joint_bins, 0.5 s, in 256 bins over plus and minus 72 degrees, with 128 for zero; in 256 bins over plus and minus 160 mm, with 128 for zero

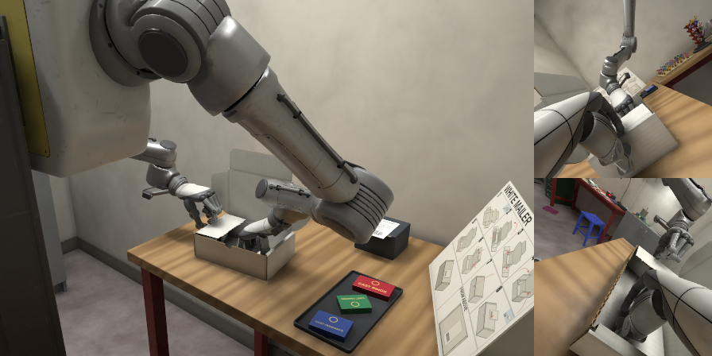R joints 30 35 -64 93 71 -47 -46, 486 -75 2, -1 2 -100, -3 100 2, 5, tips 17 34 119, 20 61 120, 7 49 68, -11 47 61. L joints 31 42 -58 86 127 -42 -91, 503 80 67, 1 -52 -85, -1 85 -52, 8, tips 16 -29 122, 21 -59 114, 7 -47 80, -11 -44 71. Torso joints 914. Base. Camera -362 -635 618, 80 49 -34, 52 -85 1

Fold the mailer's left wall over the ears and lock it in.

128 128 128 128 127 128 128 15 128 127 129 128 128 128 128 127 130 128 128 129 141 133 106 139 111 146 155 51 128 128 128 127 123 129 128 128 128 128 128 128 129 128 128 128
